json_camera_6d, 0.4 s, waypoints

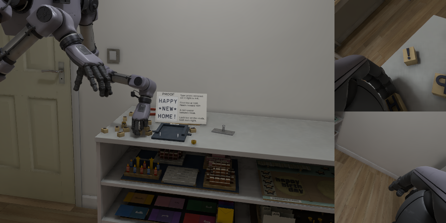R -231 -67 1035, -3 97 26, 91 14 -40, 96, tips 15 -12 123, 26 105 124, 5 106 125, -16 106 122, -40 102 103. L -140 93 1687, 4 88 47, 34 -45 83, 37, tips 15 -20 124, 23 -73 125, 5 -72 125, -11 -40 66, -27 -38 60. Base. Camera 558, 4 -96 -26
{"right": {"position": [-0.231, -0.067, 1.035], "rotation": [0.424, -0.221, 0.878, 0.905, 0.139, -0.402], "gripper": 0.096, "thumb": [0.015, -0.012, 0.123], "index": [0.026, 0.105, 0.124], "middle": [0.005, 0.106, 0.125], "ring": [-0.016, 0.106, 0.122], "little": [-0.040, 0.102, 0.103]}, "left": {"position": [-0.140, 0.093, 1.687], "rotation": [-0.940, -0.127, 0.317, 0.339, -0.449, 0.827], "gripper": 0.037, "thumb": [0.015, -0.020, 0.124], "index": [0.023, -0.073, 0.125], "middle": [0.005, -0.072, 0.125], "ring": [-0.011, -0.040, 0.066], "little": [-0.027, -0.038, 0.060]}, "base": [0.000, 0.000, 0.000]}

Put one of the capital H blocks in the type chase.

{"right": {"position": [-0.230, -0.067, 1.035], "rotation": [0.424, -0.222, 0.878, 0.905, 0.139, -0.402], "gripper": 0.096, "thumb": [0.015, -0.012, 0.123], "index": [0.026, 0.105, 0.124], "middle": [0.005, 0.106, 0.125], "ring": [-0.016, 0.106, 0.122], "little": [-0.040, 0.102, 0.103]}, "left": {"position": [-0.140, 0.097, 1.688], "rotation": [-0.940, -0.122, 0.318, 0.339, -0.442, 0.830], "gripper": 0.026, "thumb": [0.015, -0.025, 0.124], "index": [0.023, -0.065, 0.125], "middle": [0.005, -0.067, 0.125], "ring": [-0.011, -0.040, 0.067], "little": [-0.027, -0.038, 0.059]}, "base": [0.000, 0.000, 0.000]}
